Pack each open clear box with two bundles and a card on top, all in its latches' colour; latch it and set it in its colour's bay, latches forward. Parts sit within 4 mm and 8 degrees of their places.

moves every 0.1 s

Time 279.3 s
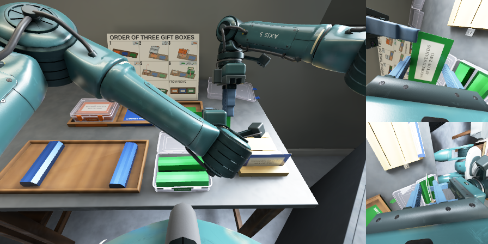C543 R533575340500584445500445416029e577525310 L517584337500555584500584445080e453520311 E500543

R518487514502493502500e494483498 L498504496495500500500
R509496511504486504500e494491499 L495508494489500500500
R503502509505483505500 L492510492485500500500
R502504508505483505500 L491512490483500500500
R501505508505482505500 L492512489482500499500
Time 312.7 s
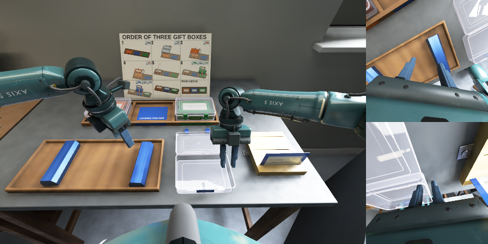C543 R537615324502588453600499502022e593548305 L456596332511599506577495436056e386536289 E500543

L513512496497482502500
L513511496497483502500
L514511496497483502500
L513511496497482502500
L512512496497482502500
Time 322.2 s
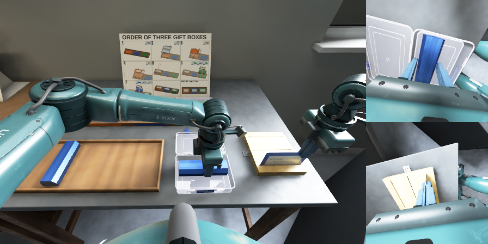C543 R590600324500600500501500400001e631538262 L518616322500600504502504400048e445547313 E500543

R500476500 L491490499511500500500
R500473500 L491491500511500500500
R500467500 L494494502507500500500
R500462500 L498497505503500500500
R500464500 L499499507
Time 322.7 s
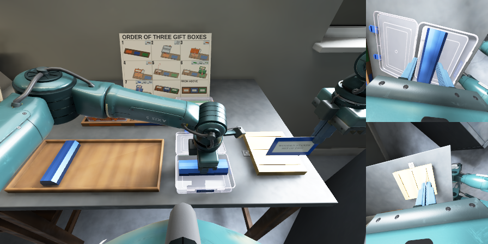C543 R590582324500600500501500400001e631534262 L515612324500598517502517402048e441542314 E500543

R500472500 L500500507
R500485500 L500500504
hold
hold
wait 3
R500500501
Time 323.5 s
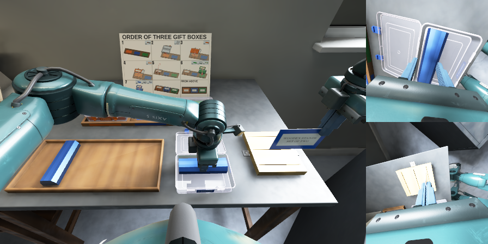C543 R590577324500600500501500400001e631532262 L515612325500599517502517402048e441542314 E500543

hold
hold
hold
L499485499500494500500e499489501
Re500500500 L495472499499488499508e496482500
L482473501499484499500
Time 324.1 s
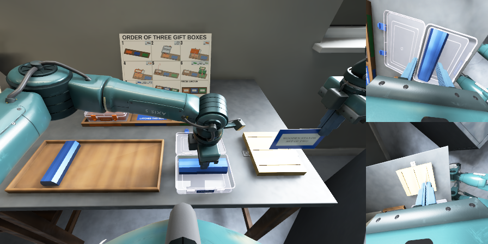C543 R590577324500600500501500400001e631532262 L514607325499599517511517402050e441538314 E500543

L467484503498483499500
L455494505498482498500
L449499506498481498500
L448501506498481499500
L448502506498482499500
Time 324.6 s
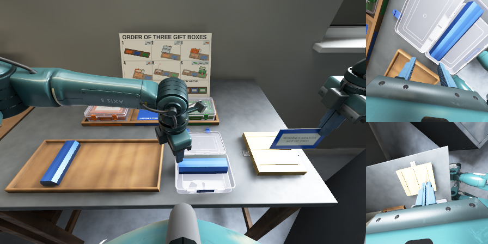C543 R590577324500600500501500400001e631532262 L494602327497599514540513409056e419536310 E500543

L447502507498482499500
L446502507498482499500
L447502506498482499500
L447502506499481499500e462500474
L448501506499481498500e465498472
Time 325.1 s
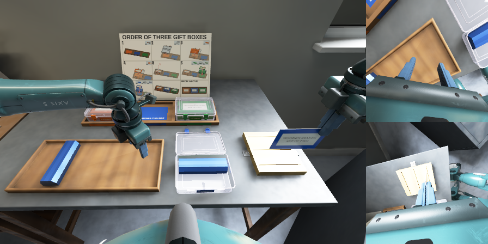C543 R590577324500600500501500400001e631532262 L463604330496600509571509431056e396537297 E500543

L449501507498482498500
L448501507498482499500
L448501507498482499500
L448501506498481499500
L447501506499481499500
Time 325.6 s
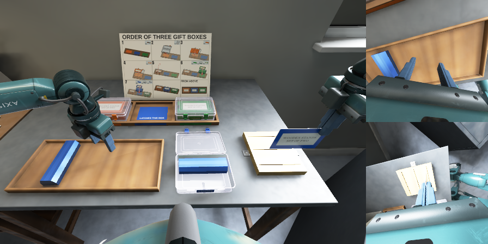C543 R590577324500600500501500400001e631532262 L435604334497600504591504459056e381538282 E500543

L447501507499482498500
L448502507499482498500
L449503506498482499500e490500481
L452505505498482499500e493499486
L464512504499484499500e496501491
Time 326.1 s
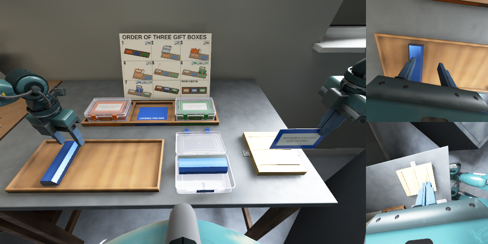C543 R590577324500600500501500400001e631532262 L408605337499600501600501492056e374539270 E500543

L477518503499488499500
L489513502499493500500
hold
hold
hold
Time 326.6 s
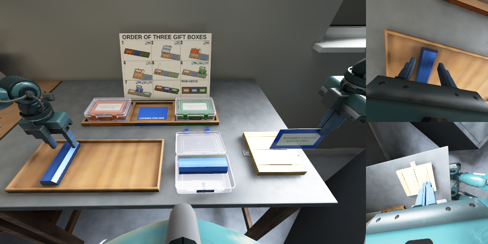C543 R590577324500600500501500400001e631532262 L401610337500600500600500504056e373540270 E500543

L500500500
L500501500
L501506501501501500500
L501512502501501499500
L501514502
L500513501
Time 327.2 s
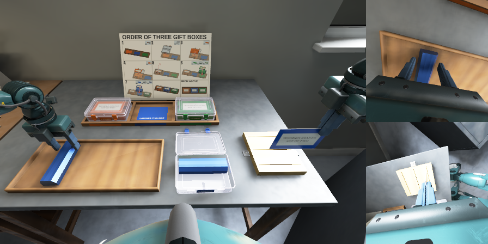C543 R590577324500600500501500400001e631532262 L402614338501600500600499503056e374541270 E500543

L500508500
hold
L500500500
L500500500500500500496
hold
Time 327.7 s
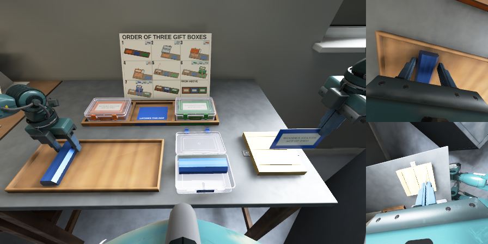C543 R590577324500600500501500400001e631532262 L402616338501600500600499503052e374542271 E500543

L500500500500500500496
L500500500500500500496
hold
L500500500500500500496
hold
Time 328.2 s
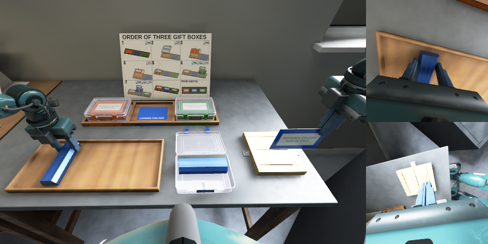C543 R590577324500600500501500400001e631532262 L402616338501600500600499503045e374542271 E500543

L500500500500500500496
hold
L500500500500500500496
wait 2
L500484500500500500505
L500467500
L505459498500501500500
L513463496500504500500
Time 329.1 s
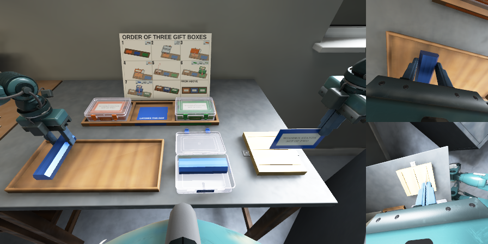C543 R590577324500600500501500400001e631532262 L402605338501600501600499502044e373539269 E500543

L528475494501510500500
L543489491501516499500
L551497489501519499500e507495513
L554500489501520498500
L555499489502520498500
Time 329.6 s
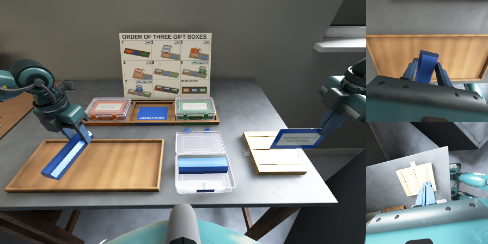C543 R590577324500600500501500400001e631532262 L421598334502600503598499478044e375536274 E500543

L555500488501519498500
L555500488501519498500
L555500488502519498500
L554500488502519499500
L555500488501519499500e528497531
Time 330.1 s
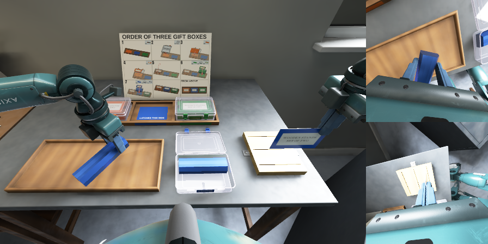C543 R590577324500600500501500400001e631532262 L453598327506600504581497442044e385537287 E500543

L556500488501520498500e530495530
L555499488502520498500e534497529
Re500497499 L554499487502519498500
L554499488502519498500
L554500488501519498500
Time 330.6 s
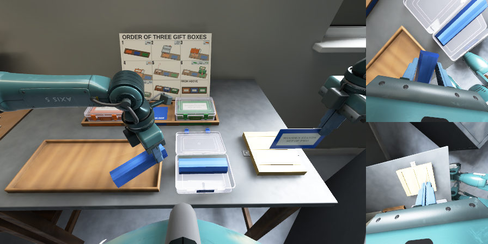C543 R590577324500600500501500400001e631531262 L483599321511599504555498417044e404536303 E500543

R500501500 L554500488501519498500
L554499488502519498500
L554499488502519498500
L554499487502519498500
L553500487502519499500
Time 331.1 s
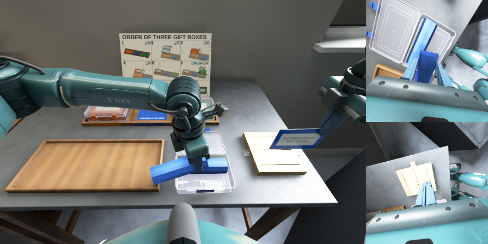C543 R590577324500600500501500400001e631531262 L512599314515599502522499403044e429537312 E500543

L546500489502516499500
L536499492501512498500
L520499495501507499500
hold
hold
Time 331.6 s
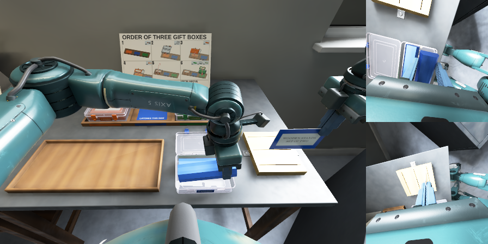C543 R590577324500600500501500400001e631531262 L527599311516599501503501400044e444538314 E500543

hold
hold
hold
L500500501
hold
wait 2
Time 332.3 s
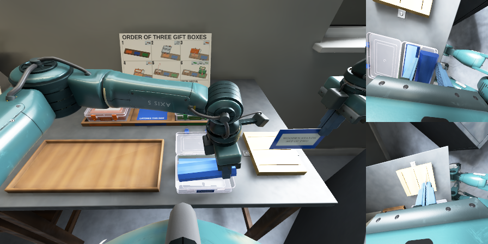C543 R590577324500600500501500400001e631531262 L527599311516599501504501400044e443538314 E500543

L500509501499501500500
L500519501
L500524501
L500522500
L500518500
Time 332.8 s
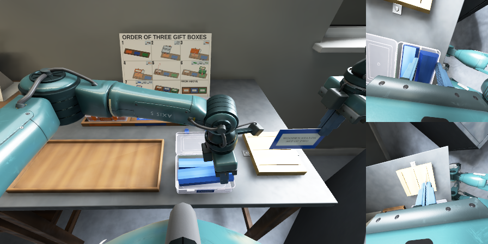C543 R590577324500600500501500400001e631531262 L527607311516599500503500400044e444543314 E500543

L500514500500500500510
L500508500500500500506
hold
hold
hold
hold
